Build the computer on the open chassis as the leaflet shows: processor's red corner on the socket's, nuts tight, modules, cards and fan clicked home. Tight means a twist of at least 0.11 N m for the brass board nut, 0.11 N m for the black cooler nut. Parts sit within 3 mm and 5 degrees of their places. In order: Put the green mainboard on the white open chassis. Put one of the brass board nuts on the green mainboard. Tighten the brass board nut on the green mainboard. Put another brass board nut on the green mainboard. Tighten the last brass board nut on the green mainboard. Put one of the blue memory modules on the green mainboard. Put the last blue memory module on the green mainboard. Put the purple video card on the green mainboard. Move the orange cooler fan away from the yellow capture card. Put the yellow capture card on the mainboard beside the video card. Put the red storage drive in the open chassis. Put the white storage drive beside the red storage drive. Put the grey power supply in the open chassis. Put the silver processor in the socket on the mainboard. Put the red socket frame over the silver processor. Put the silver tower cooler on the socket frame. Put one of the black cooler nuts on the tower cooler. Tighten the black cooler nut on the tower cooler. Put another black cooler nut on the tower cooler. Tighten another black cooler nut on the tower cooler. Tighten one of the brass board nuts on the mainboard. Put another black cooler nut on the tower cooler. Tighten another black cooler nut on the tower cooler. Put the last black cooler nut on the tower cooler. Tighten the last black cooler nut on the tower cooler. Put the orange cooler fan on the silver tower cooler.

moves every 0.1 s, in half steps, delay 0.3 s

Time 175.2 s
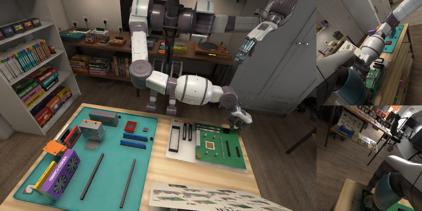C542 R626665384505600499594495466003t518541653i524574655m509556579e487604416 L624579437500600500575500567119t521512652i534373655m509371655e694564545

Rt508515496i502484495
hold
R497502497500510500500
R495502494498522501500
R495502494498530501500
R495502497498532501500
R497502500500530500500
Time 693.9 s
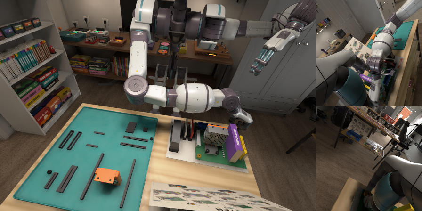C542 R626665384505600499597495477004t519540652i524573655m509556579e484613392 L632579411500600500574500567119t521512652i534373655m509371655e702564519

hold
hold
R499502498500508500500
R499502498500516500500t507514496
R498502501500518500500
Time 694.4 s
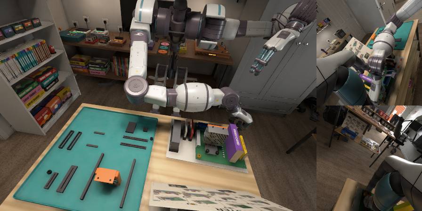C542 R626665384505600499596495471004t519540652i524573655m509556579e484613393 L632579411500600500574500567119t521512652i534373655m509371655e702564519

R497502500500518500500
R499500498500512500500
hold
R499502498498502501500
hold
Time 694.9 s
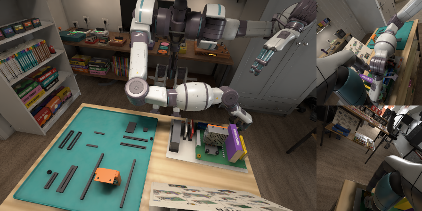C542 R626665384505600499591495459004t518540652i524573655m509556579e484616394 L632579411500600500574500567119t521512652i534373655m509371655e702564519

Rt508514496i502485495
R497502500500502500500
R497502500500508500500
R497502500500516500500
R498502501500518500500
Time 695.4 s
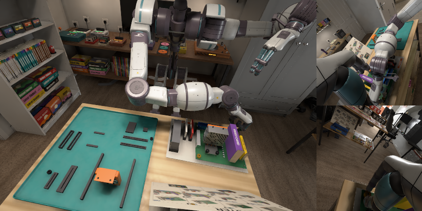C542 R626665384504600498591495458004t519540652i524573655m509556579e485617394 L632579411500600500574500567119t521512652i534373655m509371655e702564519

R498502501500518500500
R497502500500512500500
Rt510515496i502485495
R498502501
hold
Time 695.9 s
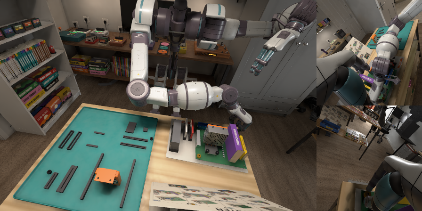C542 R626665384505600498585495447004t518540652i524573655m509556579e486620396 L632579411500600500574500567119t521512652i534373655m509371655e702564519

R501502504500502500500
R502500506500508500500e506500501
R504500507500514500500
R504500507500518500500
R504500507500518500500
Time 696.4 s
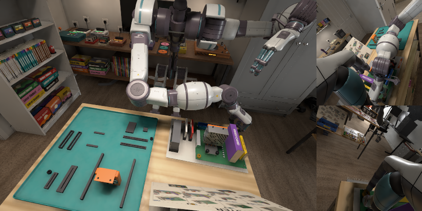C542 R626665383504600497584495445003t522541653i524573655m509556579e486620396 L632579410500600500574500567119t521512652i534373655m509371655e702564519

hold
hold
hold
R506500508500508500500
R506500508500516500500
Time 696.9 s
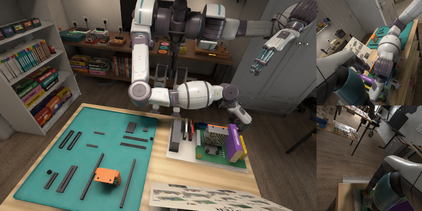C542 R626665383504600497576495436003t521541652i524573655m509556579e488622397 L632579410500600500574500567119t521512652i534373655m509371655e702564519

R506500508500518500500
R506500508500516500500
R506500508500510500500
hold
hold
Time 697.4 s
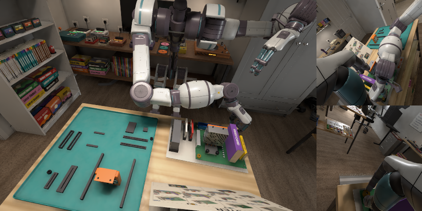C542 R626665384503600496569495428003t520541652i524573655m509556579e490624399 L632579410500600500574500567119t521512652i534373655m509371655e702564519

R500500500
hold
hold
R504500505
R500500500
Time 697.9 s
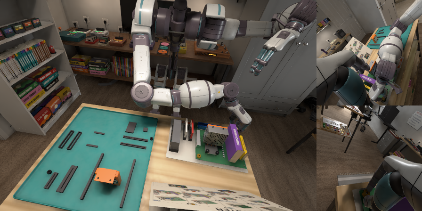C542 R625665383503600496567495426003t521541652i524573655m509556579e491625399 L632579410500600500574500567119t521512652i534373655m509371655e702564519

hold
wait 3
R500500500
hold
hold
hold
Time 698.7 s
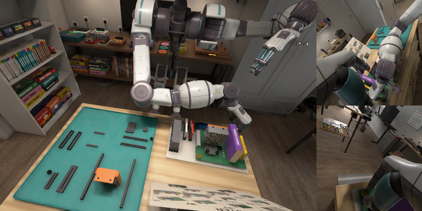C542 R625665383503600496567495426003t522541653i524573655m509556579e490625399 L632579410500600500574500567119t521512652i534373655m509371655e702564519

Rt505512497i502488496
Rt502505499i501495499
Rt499500500i500501500
Rt500499500
Rt500499500i500501500
Rt501499500
Rt501498500i500501500
Rt501494500i499506499m500499502
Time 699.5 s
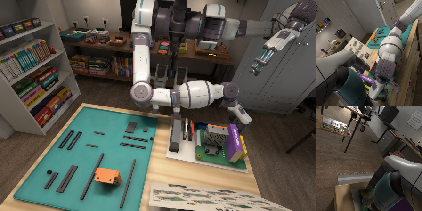C542 R625665383503600496567495426005t522540653i524574655m509556579e490625399 L632579411500600500574500567119t521512652i534373655m509371655e702564519

Rt501492500i499509499m500501505
Rt500492500i499507499m500500506
Rt499494500i499503500m500499509
R503500503500496500500t499496500m500498507
R508500509500490500500m500500504
R508498509500480500500t499500501m500500503
R503496503500472500500t499503500m500500503
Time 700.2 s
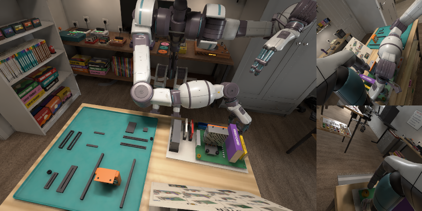C542 R625665383503600496567495426018t522531653i523583654m509556585e490625399 L632579411500600500574500567119t521512652i534373655m509371655e702564519

R500496497500466500500t500505500
R499498498503462500500t500505500m500500502
R499500498503462500500e481468480
R499498498502464499500
R499500498502464499500
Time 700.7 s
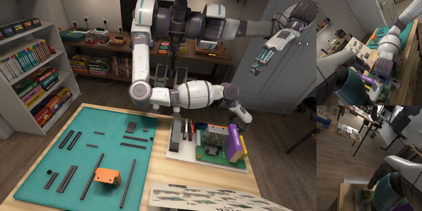C542 R626665384503600496581495441017t521531653i523582655m509554592e488621397 L632579411500600500574500567119t521512652i534373655m509371655e702564519

R499500498502462499500
R499500498502462499500
R500498497502464499500
R502500499503464500500
R502502499503462500500e507474489
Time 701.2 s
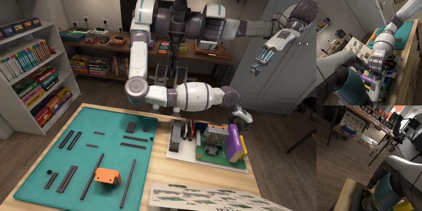C542 R626665384504600498596496472014t521534653i523582655m509554593e484614393 L632579411500600500574500567119t521512652i534373655m509371655e702564519

R500504500502462499500
R499502498502464499500
R499502498502476499500
R500502497502490499500
R500502500
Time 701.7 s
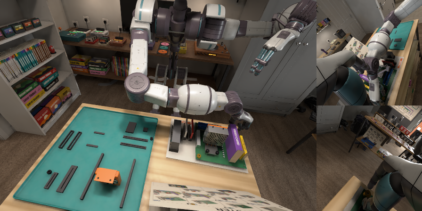C542 R626665384504600500600496507013t521535653i523582655m509554593e485607390 L632579410500600500574500567119t521512652i534373655m509371655e702564519

hold
Ri500501500
Rt500503500i501497500
Rt500504500
Ri500496500
Rt500505500i500496500
Rt500504500
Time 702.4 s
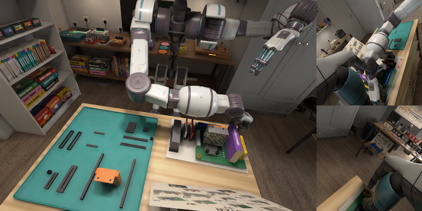C542 R626665384505600502598495518013t522535653i523582655m509555593e486608390 L632579411500600500574500567119t521512652i534373655m509371655e702564519

Rt500504500i501496500
Rt500501500i500499500
Rt500508498i501493498m500500498
Rt501514496i502487496m500499496
Rt501518494i502484494
R501502502i502485495m500500496
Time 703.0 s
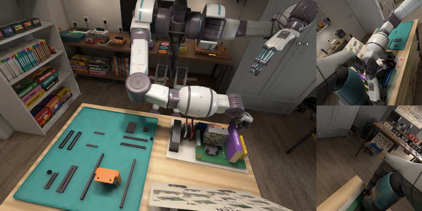C542 R626665384505600502598495518006t522539654i524577655m509555593e486608390 L632579411500600500574500567119t521512652i534373655m509371655e702564519

R503502503i503484495m500500496
R501502504500504500500t502517495m500500496
R503502503500510500500m500500496
R501502502500512500500m500500496
R501502502500514500500e493496498
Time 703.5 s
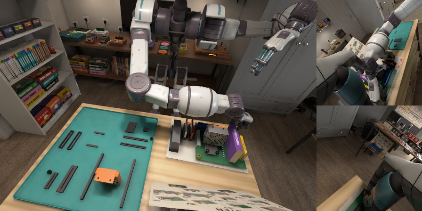C542 R626665384505600502598495517003t521541653i524575654m509554587e486608390 L632579410500600500574500567119t521512652i534373655m509371655e702564519

R503502503500510500500i502485495m500500496
hold
hold
R500502503499508498500t504518494m500501498
R500502503499514498500
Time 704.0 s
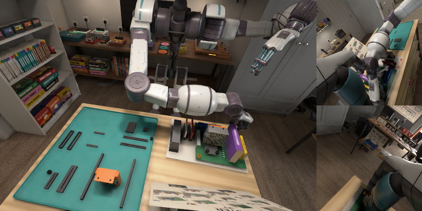C542 R626665384505600501600495507003t520541653i524575654m509554581e485607390 L632579410500600500574500567119t521512652i534373655m509371655e702564519

R503502503500514500500
R503502503500514500500
hold
hold
hold
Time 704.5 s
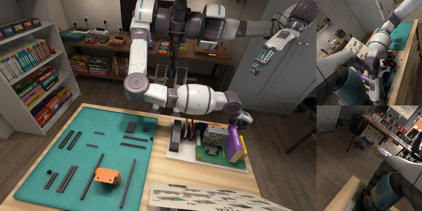C542 R626665384505600500600495498003t520541653i524575654m509555579e484608390 L632579411500600500574500567119t521512652i534373655m509371655e702564519

R501502502500506500500
R501502502500514500500
R501502502500516500500t506517495m500501500
R501502502500514500500e498502501
hold
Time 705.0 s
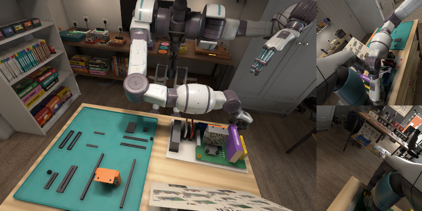C542 R626665384505600500600495492003t520541653i524575654m509555578e484608390 L632579410500600500574500567119t521512652i534373655m509371655e702564519

R503502500500504500500
hold
hold
R501502502500506500500
R501502502500512500500t507517495
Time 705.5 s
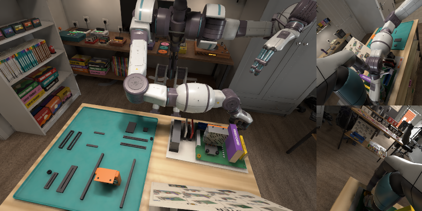C542 R626665384505600500599495484003t520541653i524574654m509556578e484609391 L632579411500600500574500567119t521512652i534373655m509371655e702564519

R503502500500516500500
R503502500499514498500
R501502502499508498500
R501502502500504500500t508518495i501487496
hold
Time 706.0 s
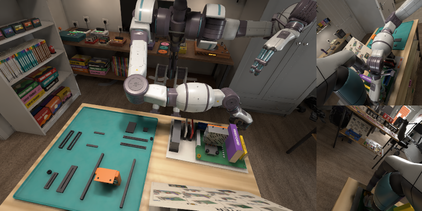C542 R626665384504600499597496476003t520541653i524574654m509556578e484611391 L632579411500600500574500567119t521512652i534373655m509371655e702564519

hold
R502502499500506500500
R502502499500512500500
R501502502500516500500
R501502502500516500500
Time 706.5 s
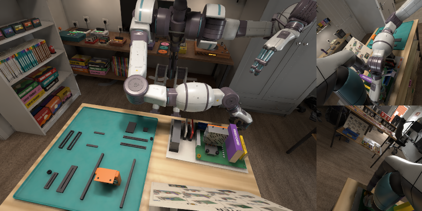C542 R626665384505600499596495473003t520542653i524574654m509556578e483612392 L632579411500600500574500567119t521512652i534373655m509371655e702564519

hold
hold
hold
R502502499500502500500t505509498i501493498
Rt500501500i500499500
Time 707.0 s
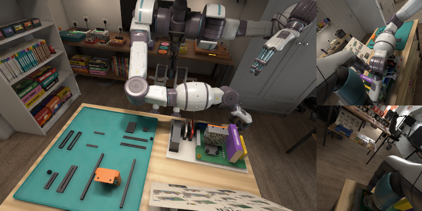C542 R626665384504600499593495463003t520541653i524574654m509556578e484614393 L632579411500600500574500567119t521512652i534373655m509371655e702564519

Rt500499500i500501500
hold
Rt501499500i500501500
Ri500501500
Rt501495500i499505500m500500501
Rt502493500i499507500m500501504
Rt502493500i499505500m500498508
Rt503493500i500502500m500498510
R500502500499496498500m500499506
R498500501499488498500m500501504
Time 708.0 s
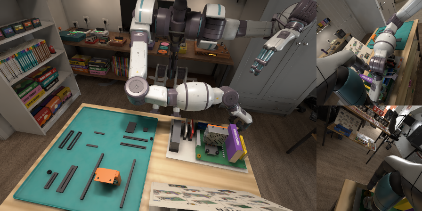C542 R626665384504600499592496462010t520537653i523580654m509556580e484615393 L632579411500600500574500567119t521512652i534373655m509371655e702564519

R498500501500488500500t501498501m500500503
R500500500m500500503
R500500500500498500500t499499501
Rm500500502
Rt498500500
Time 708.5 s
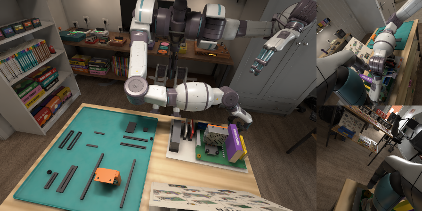C542 R626665384505600498595495468016t523532653i523582655m509555590e484613393 L632579411500600500574500567119t521512652i534373655m509371655e702564519

R500490500t498502500i500498500e501488494
R500472500t498503500
R500446500t500508498i501493498m500500497
R500420500t501515497i502487497m500499496
R495400497t499500500i500501500m499500501e499444477
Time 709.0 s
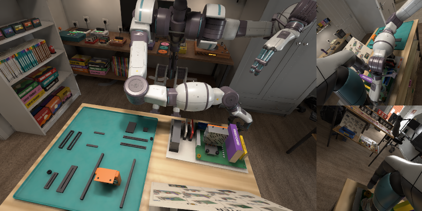C542 R626665385505600499595495469015t522533653i523582655m509554593e484612392 L632579411500600500574500567119t521512652i534373655m509371655e702564519

R485392494t499499500i499502501m499500502e492436475
R468396490501504502500t499492502i498508502e476416471
R452406486501506502500m500500501e456404472
R434418480501508502500e439420483
R417438476501510502500e425452495
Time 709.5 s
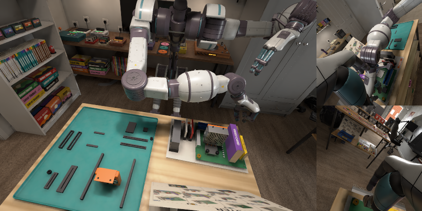C542 R625643384505600498595495469006t521540652i524577654m508554592e483600387 L632579411500600500574500567119t521512652i534373655m509371655e702564519

R403458471501512502500
R396476469501512502500
R394488466501512504500
R392498468501512504500e407508526
R393502469501512502500e406514531
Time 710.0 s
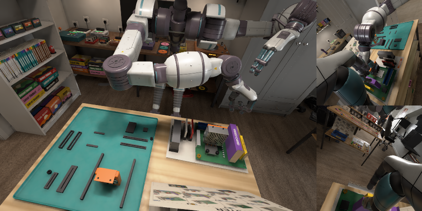C542 R606623379504600498592496461011t521536653i523580655m508554593e465584384 L632579411500600500574500567119t521512652i534373655m509371655e702564519

R393504469501512502500
R392502468501512504500
R392500468501512504500
R395500468501512502500
R395502468501514502500e415488548
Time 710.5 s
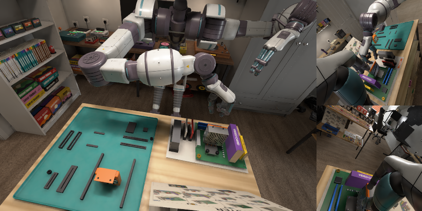C542 R577622370503600498587497451011t521536653i523580655m508554593e439585391 L632579411500600500574500567119t521512652i534373655m509371655e702564519

R393500469500514503500
R393500469500512503500
R393502469500512503500
R395500468500512503500e430486553
R393500469501512502500e434484555
